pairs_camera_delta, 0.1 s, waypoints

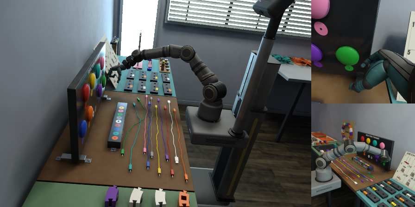R -261 -142 1457, -25 95 -19, -96 -22 16, 35, tips 13 2 104, 12 63 106, 5 36 63. Base. Camera 734, 12 -87 -48

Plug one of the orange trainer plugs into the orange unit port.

position x=+56 y=-9 z=-3 rotation rx=+0.6 ry=-0.1 rz=-0.4 grip=-9 thumb thumb_x=+0 thumb_y=+12 thumb_z=+0 index index_x=+0 index_y=-1 index_z=-1 middle middle_x=+0 middle_y=+0 middle_z=+1
